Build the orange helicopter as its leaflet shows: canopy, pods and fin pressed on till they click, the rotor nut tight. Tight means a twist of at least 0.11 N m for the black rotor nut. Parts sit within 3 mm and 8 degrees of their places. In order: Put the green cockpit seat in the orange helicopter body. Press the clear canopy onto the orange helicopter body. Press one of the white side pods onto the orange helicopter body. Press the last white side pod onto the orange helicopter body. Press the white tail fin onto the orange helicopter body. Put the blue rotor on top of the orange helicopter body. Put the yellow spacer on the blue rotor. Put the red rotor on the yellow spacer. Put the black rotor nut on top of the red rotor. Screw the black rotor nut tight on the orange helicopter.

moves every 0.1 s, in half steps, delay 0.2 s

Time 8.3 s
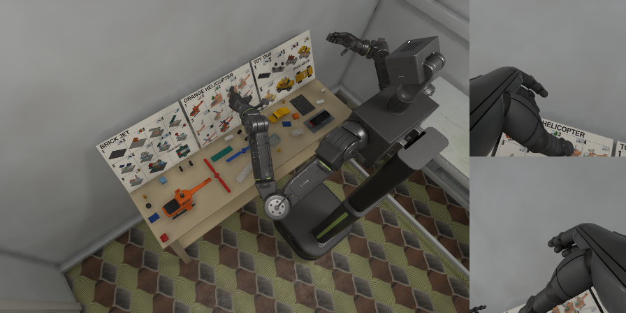C562 R606719499411500455456483588081t513490603i518589604m503589605r489590602l476588586e695785478 L506733445519548585590525465046t513500604i513421605m505463563r492466556l482467550e537754333

hold
hold
hold
hold
hold
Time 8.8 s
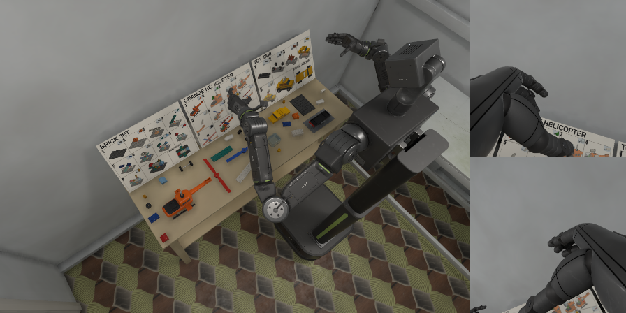C562 R605719498411500455456483588081t513490603i518589604m503589605r489590602l476588586e694785478 L505734443519548586591525466046t513500604i513421605m505463563r492466556l482467550e536754333

hold
hold
hold
hold
L512522512490504507500
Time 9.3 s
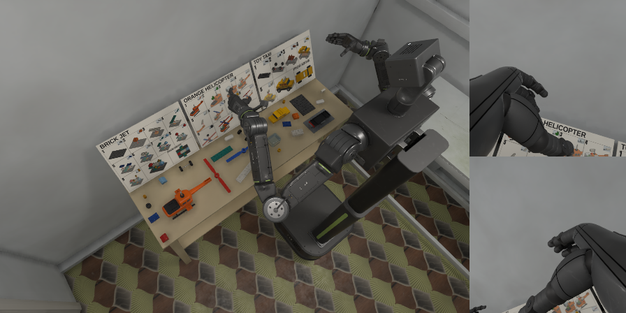C562 R605719497411500455456483588081t513490603i518589604m503589605r489590602l476588586e695785478 L505733443519548586591525466046t513500604i513421605m505463563r492466556l482467550e536754333

L521550525481508516500
L534586544468512526500
L542610560458516533500
L549628570452518538500
L551638571448518540500e459504568
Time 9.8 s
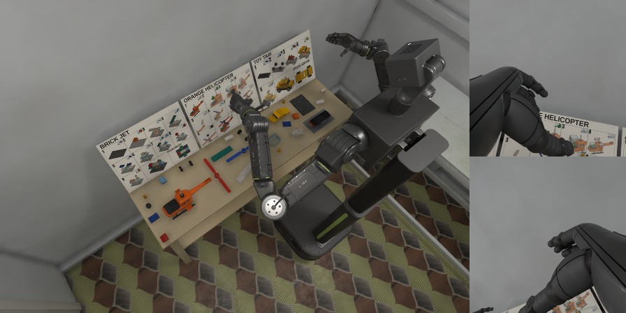C562 R605719497411500455456483588081t513490603i518589604m503589605r489590602l476588586e694785478 L508742448518558579587528459046t513500604i513421605m505463563r492466556l482467550e535752334

L552642573446518541500e472546591
L555644574446520541500e488576605
L558642576447522543500
L560642580445522544500
L562644579445522544500
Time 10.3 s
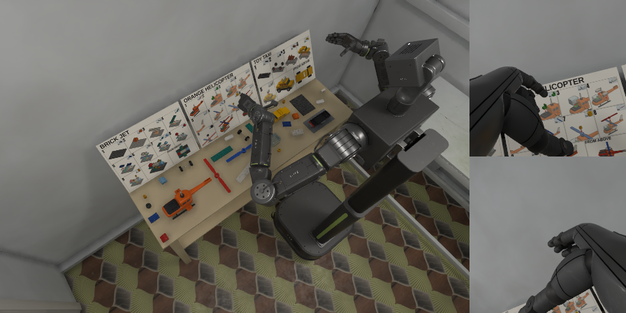C562 R605719498411500455456483588081t513490603i518589604m503589605r489590602l476588586e694785478 L516770461507584553573532439046t513500604i513421605m505463563r492466556l482467550e529755347

L563644581445522544500
L562646579445522544500
L562646579445522544500
L560646580447520543500
L559646578447520543500e560540635
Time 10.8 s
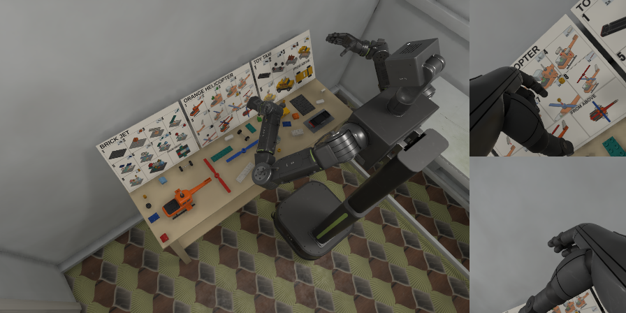C562 R605719498411500455456483588081t513490603i518589604m503589605r489590602l476588586e694785478 L526799475487597520554524420046t513500604i513421605m505463563r492466556l482467550e533771370

L558642576448520540500e566530635
L555634569452520538500e570520629
L547610557460516532500e566514611
L538584542470512525500
L524550526481508516500
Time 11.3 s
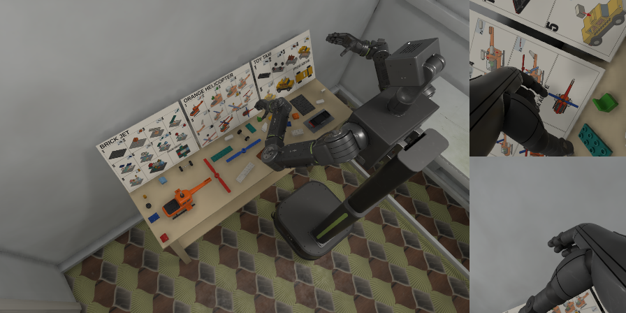C562 R605719498411500455456483588081t513490603i518589604m503589605r489590602l476588586e695785478 L536827489462592491539507408046t513500604i513421605m505463563r492466556l482467550e544779395

hold
hold
L504504498
hold
L501500497
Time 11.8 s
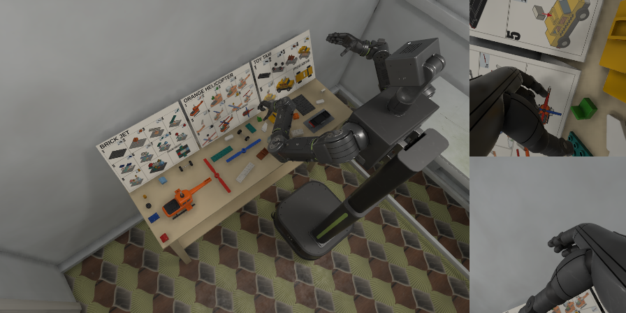C562 R605719498411500455456483588081t513490603i518589604m503589605r489590602l476588586e695785478 L539835493453587483535500406046t513500604i513421605m505463563r492466556l482467550e551780406

hold
hold
L498500496
hold
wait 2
L499500498
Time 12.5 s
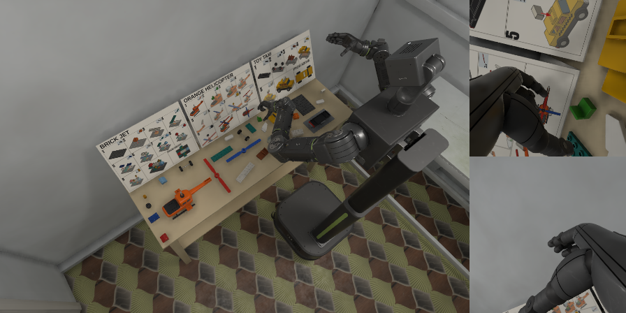C562 R605719498411500455456483588081t513490603i518589604m503589605r489590602l476588586e695785478 L539835493453587483534500406046t513500604i513421605m505463563r492466556l482467550e551780406

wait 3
L497520504t500494500i500507500
L494540507500498500500
L493554508t500494500i500507500
L491554504t500495500i500505500
L491550500t500495500
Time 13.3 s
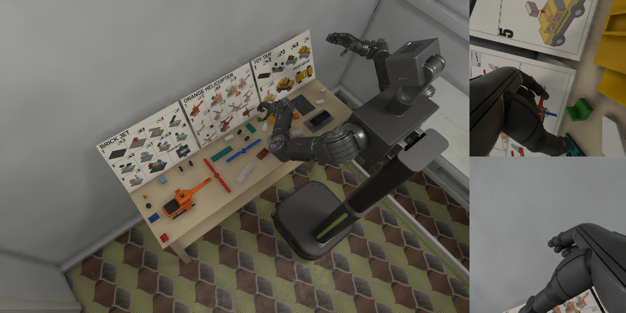C562 R605719498411500455456483588081t513490603i518589604m503589605r489590602l476588586e695785478 L538839494453587482535500406038t513496604i513427605m505463563r492466556l482467550e552780407

L491544495t500498500i500504500
L493530494t500493500i500508500m500500498r500500499l500500499
L496516495t500499500i500502500m500501500r501500500l501500500
Li500498500r500500501
Lt500499500i500501500m500500501r500500501
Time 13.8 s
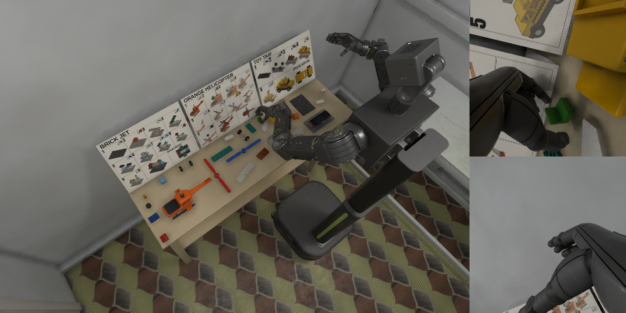C562 R605719498411500455456483588081t513490603i518589604m503589605r489590602l476588586e695785478 L537848494453587482535500406028t513489604i513435605m505463562r492466555l482467550e556781410

L499500498t500495500i500504500
hold
Lt500495500i500504500
Lt500496500i500504500
Lt500496500
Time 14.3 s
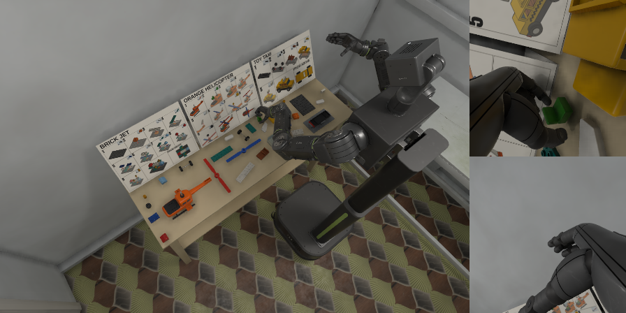C562 R605719498411500455456483588081t513490603i518589604m503589605r489590602l476588586e695785478 L537848494453587482535500406022t513485604i513437605m505463562r492466556l483467550e557781410

Li499504500
Lt499496500
Li500504500
Lt500496500i500504500
Lt500496500i500504500
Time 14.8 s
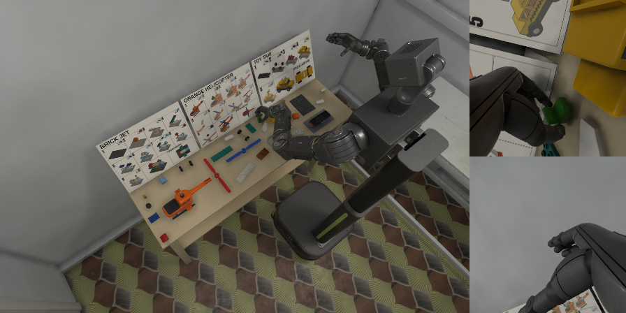C562 R605719498411500455456483588081t513490603i518589604m503589605r489590602l476588586e695785478 L537848494453587482535500406015t513480604i512442605m505463562r492466556l483467550e557781410

Lt500501500i500501500
Lt501495499i501505499m500500499r500500499l500500499
Lt501489497i502511497m500500497r500500497l500500498
Lt501485496i502514496
Lm500500497l500500498
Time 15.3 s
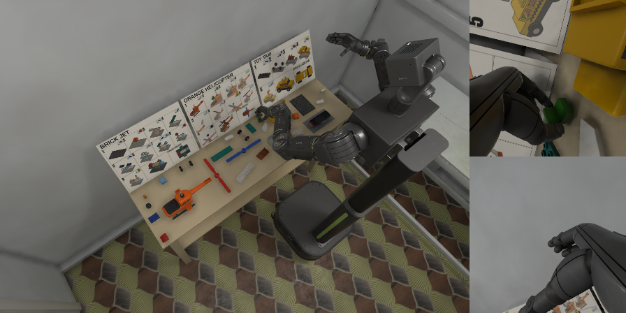C562 R605719498411500455456483588081t513490603i518589604m503589605r489590602l476588586e695785478 L537848494453587482535500406012t513478604i513445605m505463562r492466556l483467550e557781410

Lt501485496i501514495m500500497r500500498l501500498
Li502514495r500500498
Lm500500497r500500498l500500498
Lt502485496r500500498l500500498
hold
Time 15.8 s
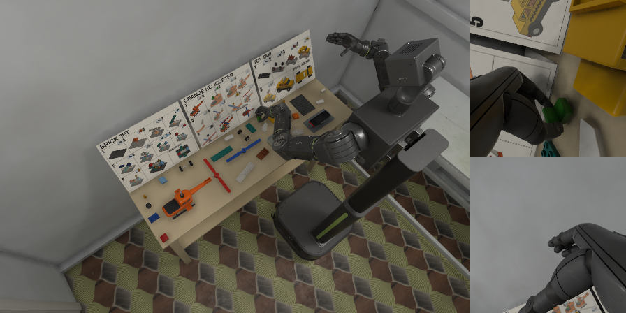C562 R605719498411500455456483588081t513490603i518589604m503589605r489590602l476588586e695785478 L537848494453587482535500406010t512477604i513446605m505463557r492466552l483467547e557781410

L501494497m500500498r500500498l500500498
L501474497
L500450500500502500500
L498432505498514501500m500499498r500499498l500499499
L496426511496528502500
L496430520495548503500e444468484
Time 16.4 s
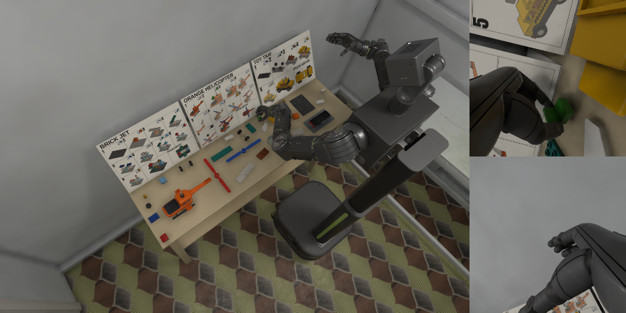C562 R605719498411500455456483588081t513490603i518589604m503589605r489590602l476588586e695785478 L537846494453587482535500406010t512477604i513446605m505463554r492467549l482467544e555781409

L496438524493562503500
L496442529493572503500i501512496r499499499l500499500
L499446525490576502500
L507448519490578502500
L519448507490578502500
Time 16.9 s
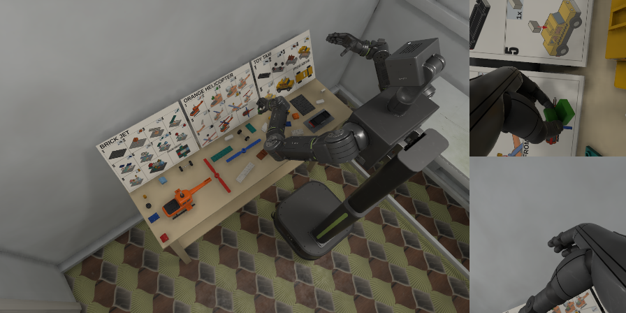C562 R605719498411500455456483588081t513490603i518589604m503589605r489590602l476588586e695785478 L536833498448585494506497400008t513475604i513447604m505462553r492465547l482466543e546776406

L538448486492580502500
L557448466491580500500
L577448448491580500500
L589448436489578501500e447440468
L590452433489574501500e454442473
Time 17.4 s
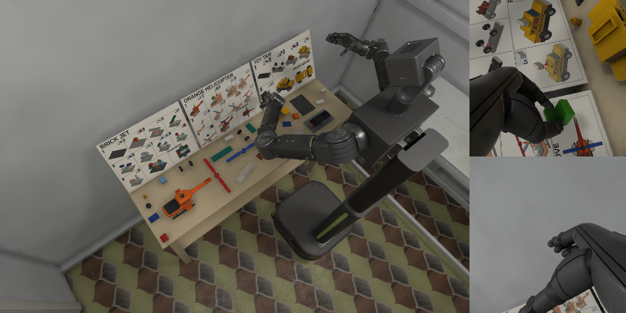C562 R605719498411500455456483588081t513490603i518589604m503589605r489590602l476588586e695785478 L540823500449584516456490411008t513475604i513447604m505462552r491465547l482465543e534766402

L585456436489568501500e462446480
L570466447491556500500e472456487
L554474459494544501500
L534484473496528500500
hold
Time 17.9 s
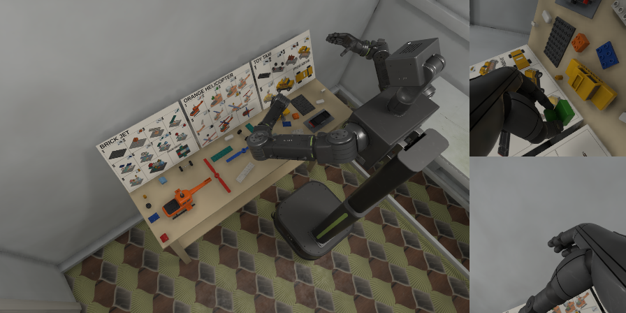C562 R605719498411500455456483588081t513490603i518589604m503589605r489590602l476588586e695785477 L557814489459585533420484442008t513475604i513447604m505462552r491465547l482465543e525756397

hold
hold
hold
hold
B500503500
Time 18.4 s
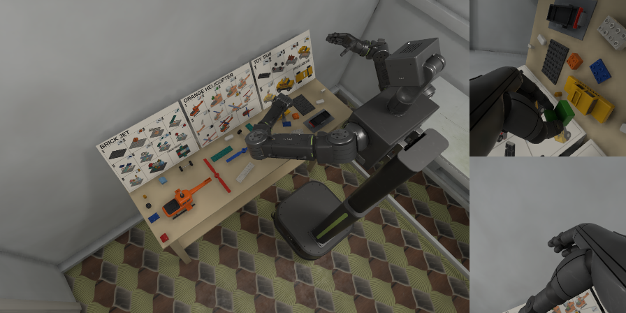C562 R605719498411500455456483588081t513490603i518589604m503589605r489590602l476588586e695784477 L561812486463586536414483452008t513475604i513447604m505462552r491465547l482465543e524753396

B500508500
B500514500
B500520500
B500526500
B500531500
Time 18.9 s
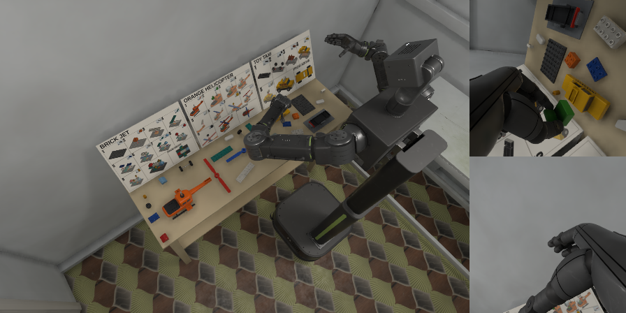C562 R603719496411500455456483588081t513490603i518589604m503589605r489590602l476588586e692784476 L558812484463586536414483452009t513476604i513447605m505462552r491465547l482465543e522753395

Lt500486496r500499500 B500536501
B500542501
B500547500
B500551500
B500555501
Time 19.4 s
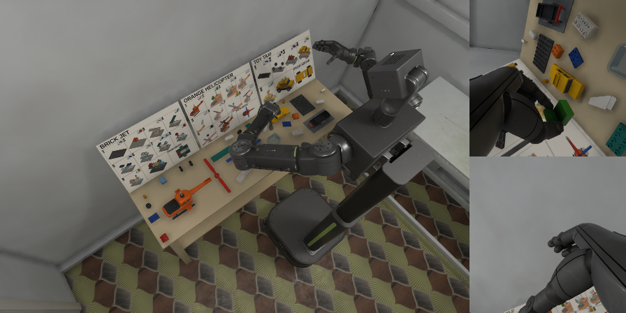C562 R587719485411500455455483588081t513490603i518589604m503589605r489590602l476588586e678784466 L543812473463586536414483452010t512476604i513446605m505462552r491464547l482465543e508753384

B500559501
B500562500
B500565500
B500568501
B500570501
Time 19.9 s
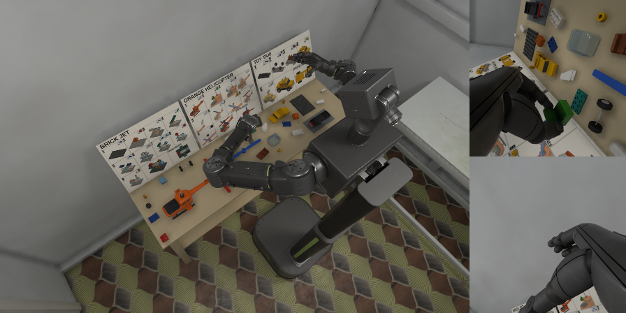C562 R563719466411500455455483588081t513490603i518589604m503589605r489590602l476588586e655784448 L518812455463586536414483452010t512477604i513446605m505462552r491464547l482465543e484753366

B500572501
B500573501
B500574501
B500574500
B500573500
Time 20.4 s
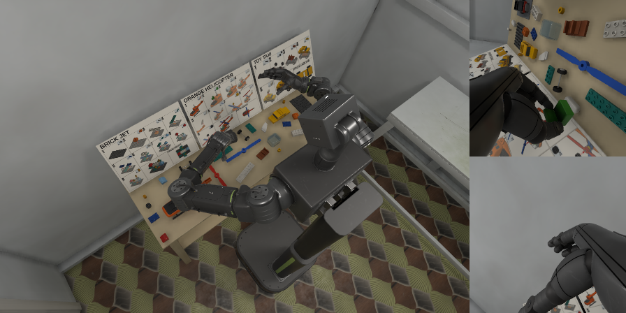C562 R532719444411500454455483588081t513490603i518589604m503589605r489590602l476588586e625784426 L488812432463586536414483452010t512477604i513446605m505462552r491464547l482465543e455753344

B500572501
B500571501
B500570501
B500568500
B500565500
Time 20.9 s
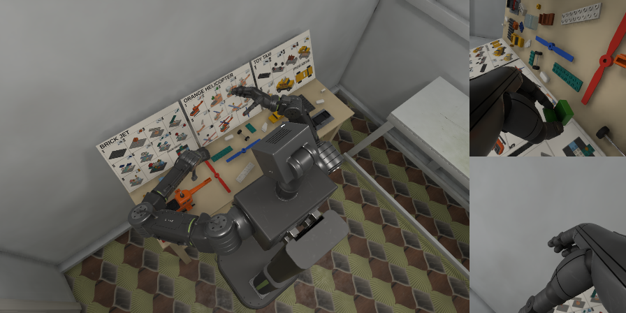C562 R501719421411500454455483588081t513490603i518589604m503589605r489590602l476588586e594784403 L457812409463586536414483451010t512477604i513446605m505462552r491464547l482465543e424753321

B500562501
B500558501
B500554500
L504498500 B500550500
B500546501
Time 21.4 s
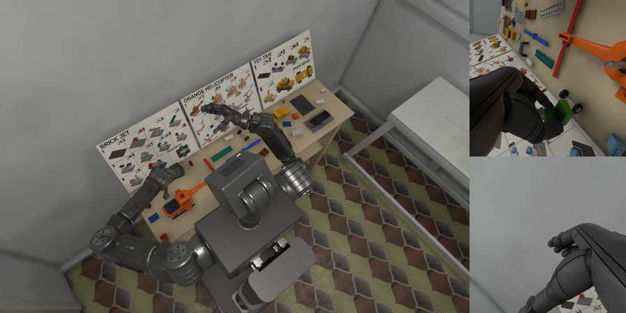C562 R475719400411500454455483587081t513490603i518589604m503589605r489590602l476588586e567784383 L430812388463586536414484451010t512477604i513446605m505462552r491464547l482465543e397753300

B500541501
B500535500
B500530500
B500524500
B500519500
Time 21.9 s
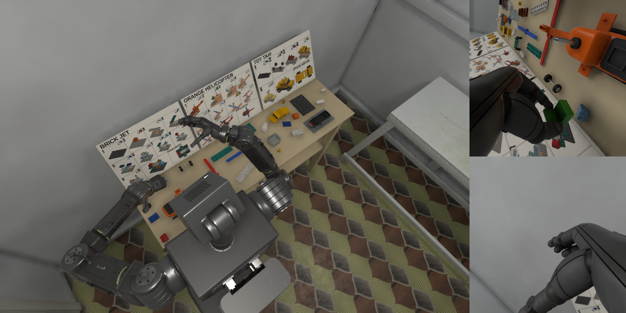C562 R457719387411500454455483587081t513490603i518589604m503589605r489590602l476588586e548784369 L413812375463586536414484451010t512477604i513446605m505462552r491464547l482465543e379753286

B500513500
B500507500
hold
hold
hold
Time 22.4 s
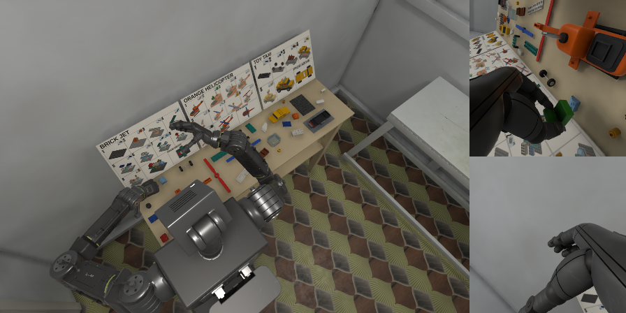C562 R451719382411500454455483587081t513490603i518589604m503589605r489590602l476588586e541784364 L407812371463586536414484451010t512477604i513446605m505462552r491464547l482465543e372753281

hold
hold
hold
L518498482498514501500
L538498464496528502500
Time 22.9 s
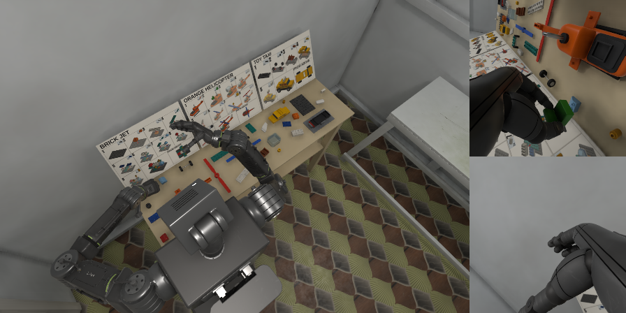C562 R452719383411500454455483587081t513490603i518589604m503589605r489590602l476588586e541784364 L407812371463586536414483451010t512477604i513446605m505462552r491464547l482465543e372753281

L563498441494548501500
L581500424492562502500
L594500413492572502500
L598502412490578502500
L587508428489582501500
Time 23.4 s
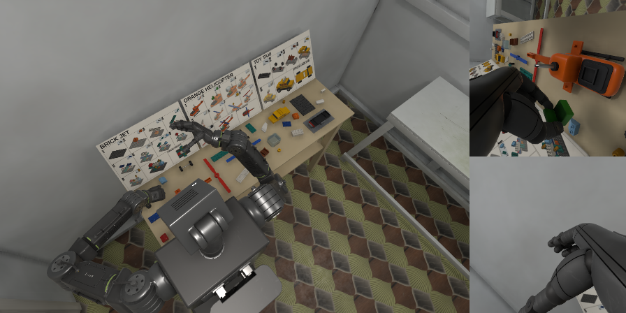C562 R452719383411500454455483587081t513490603i518589604m503589605r489590602l476588586e541784364 L417812363471587541405481474010t512477604i513446605m505462552r491464547l482465543e370751279

L571518449487582502500
L547528478487582502500
L526538503487582502500
L506544526489582501500
L493550541489582501500
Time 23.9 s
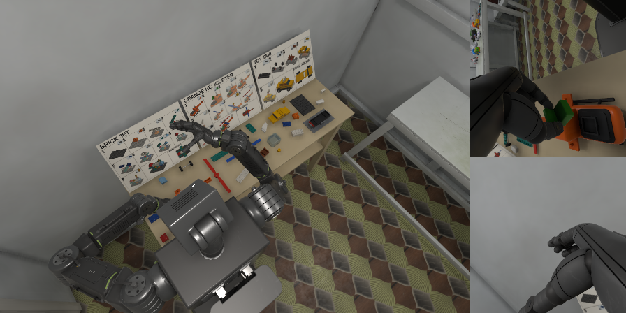C562 R452719383411500454455483587081t513490603i518589604m503589605r489590602l476588586e541784364 L432815352493589545406479527010t512477604i513446605m505462552r491464547l482465543e371750283

L488550550492580502500
L486550551492574502500
L489550538494556501500
L494548525496536502500
L496536511498520501500
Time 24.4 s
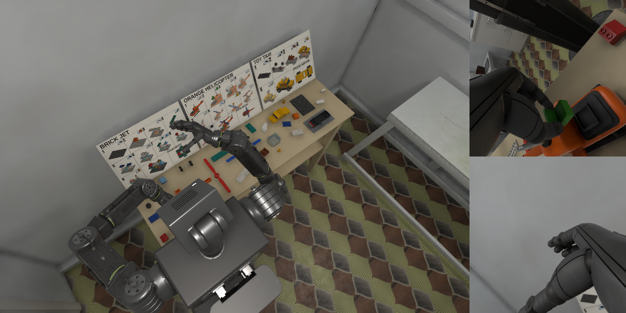C562 R452719383411500454455483587081t513490603i518589604m503589605r489590602l476588586e541784364 L431825360514592536433482572010t512477604i513446605m505462552r491464547l482465543e380753299

hold
hold
hold
hold
hold
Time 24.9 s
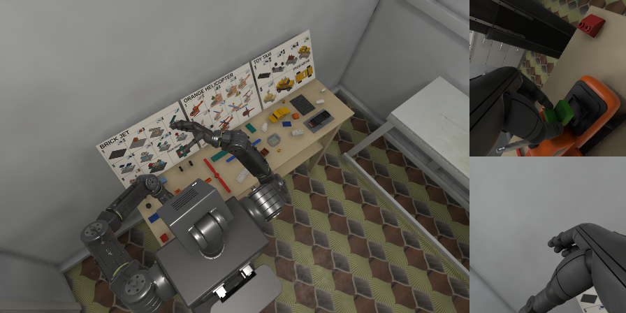C562 R452719383411500454455483587081t513490603i518589604m503589605r489590602l476588586e541784364 L430831363518593533442483580010t512477604i513446605m505462552r491464547l482465543e386756305

L502500499497500504500e504490514
L502504499487500506500e515480533
L502508499480500509500
L503510501474498510500e539484550
L503510501477500508500e537488545
L502508499486500507500e527488534
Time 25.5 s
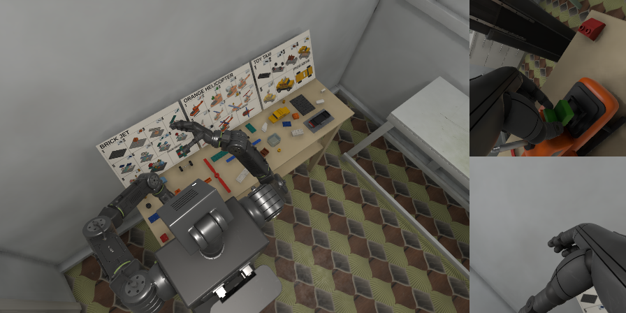C562 R452719383411500454455483587081t513490603i518589604m503589605r489590602l476588586e541785364 L430832363516595527443486581010t512477604i513446605m505462552r491464547l482465543e388754309

L501508497493500503500e517492521
L499506498
L503506496
L505504497
L503504496499500494500
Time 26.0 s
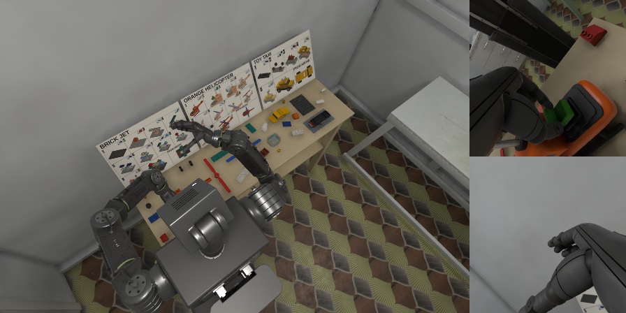C562 R452719383411500454455483587081t513490603i518589604m503589605r489590602l476588586e541785364 L430834363512597519443491581010t512477604i513446605m505462552r491464547l482465543e393752315

L498504496497500479500
L492504497495500467500
L488506497494500459500e520526500
L486508498496500464500e523518507
L491508500498500477500e521508512
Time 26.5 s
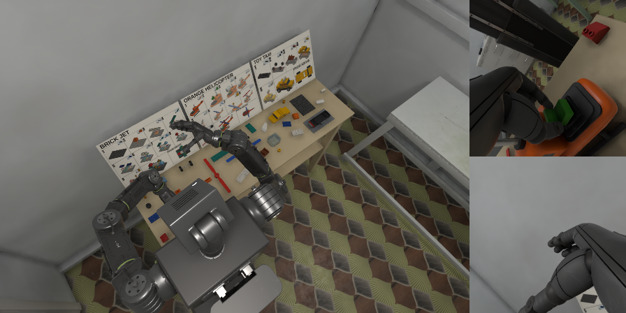C562 R452719383411500454455483587081t513490603i518589604m503589605r489590602l476588586e541785364 L430835363522596517442499582010t512477604i513446605m505462552r491464547l482465543e394755314

L494508501e518504509
L497506499500500496500e511502508
Le507502506
hold
L499500498
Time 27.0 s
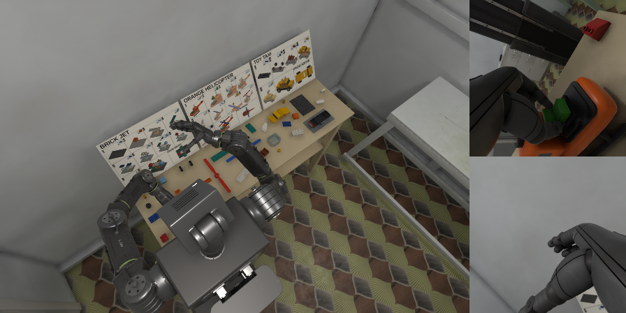C562 R452719383411500454455483587081t513490603i518589604m503589605r489590602l476588586e541784364 L429835363535592516443508581010t511476604i512444605m505462552r491464547l482465543e397757315

hold
hold
L501500497
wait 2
L501494497503500501500
L502486495507500501500
L504482494514500502500
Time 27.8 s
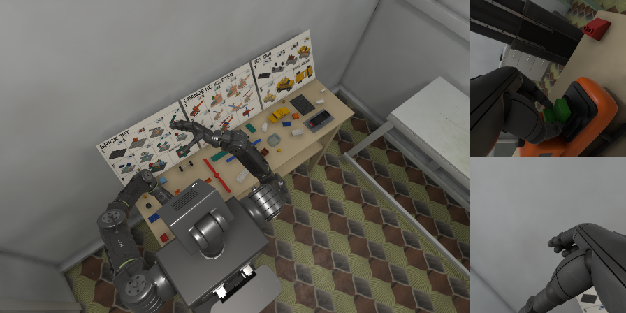C562 R452719383411500454455483587081t513490603i518589604m503589605r489590602l476588586e541785364 L429835363535592516443508581010t511475604i512444605m505462552r491464547l482465543e396756315

L506480493519500502500
L506482493521500501500
L506484493518500500500
L504488494513500500500t502486495
hold
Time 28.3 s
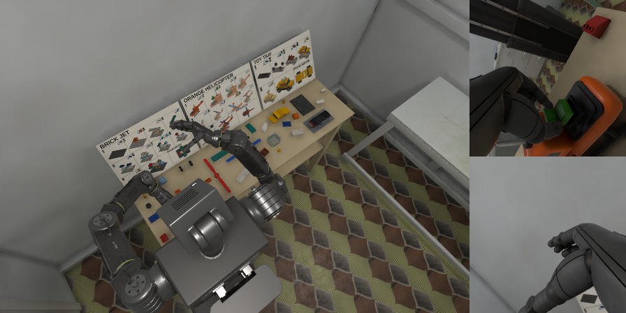C562 R452719383411500454455483587081t513490603i518589604m503589605r489590602l476588586e541785364 L430833362534591523442501582010t512476604i512445605m505462552r491464547l482465543e390754312

hold
hold
hold
hold
L501500497497500504500
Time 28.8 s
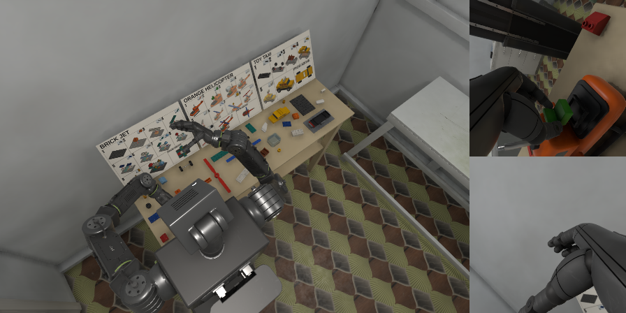C562 R452719383411500454455483587081t513490603i518589604m503589605r489590602l476588586e541785364 L430831362534590528442496582010t512476604i512444605m505462552r491464547l482465543e387753309

L502504499491502513500
L503506501483502521500
L504508503480504527500
L503508501482502524500
L503508501488502517500
L501508497
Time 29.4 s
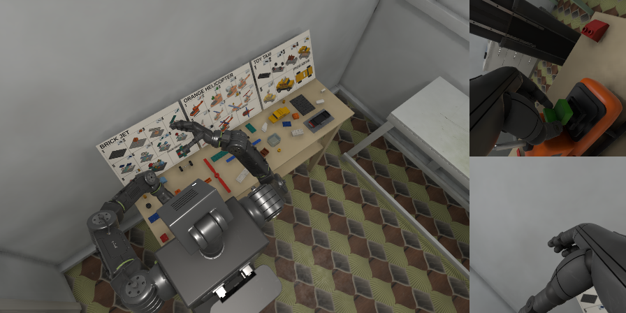C562 R452719383411500454455483587081t513490603i518589604m503589605r489590602l476588586e541785364 L430833362525595520444497583010t512476604i512444605m505462552r491464547l482465543e391752313

L501508497
L503508496
L507506497
L499498498
Lt503484496i502512497
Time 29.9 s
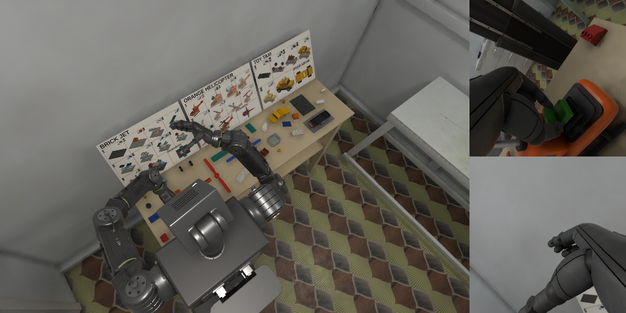C562 R452719383411500454455483587081t513490603i518589604m503589605r489590602l476588586e541785364 L430834362520597517445497583011t512477604i513446605m505462552r491464547l482465543e394752316

hold
hold
hold
Li502515496
L501496497501500502500
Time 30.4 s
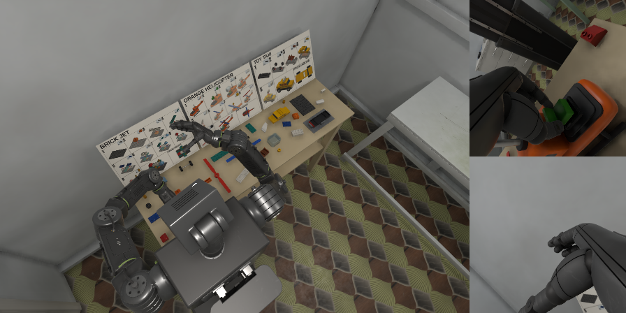C562 R452719383411500454455483587081t513490603i518589604m503589605r489590602l476588586e541785364 L430834363520597516445497583010t513476604i513445605m505462552r491464547l482465543e394752316

L503488496503498507500
L505484496506498513500
L505482496510496517500
L504486494510496517500t500486495
L502490495
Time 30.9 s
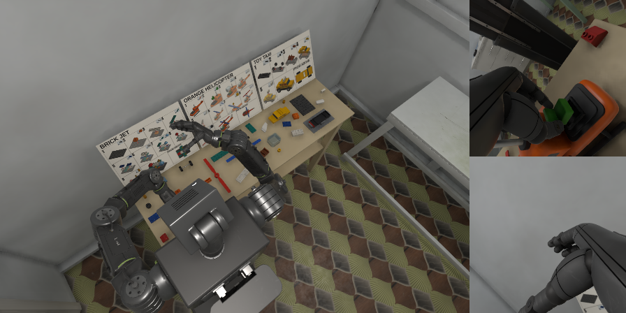C562 R452719383411500454455483587081t513490603i518589604m503589605r489590602l476588586e541785364 L430832363516597518444493583010t513476604i512445606m505462552r491464547l482465543e393750316

L502494495503498507500
L501496497
hold
hold
hold
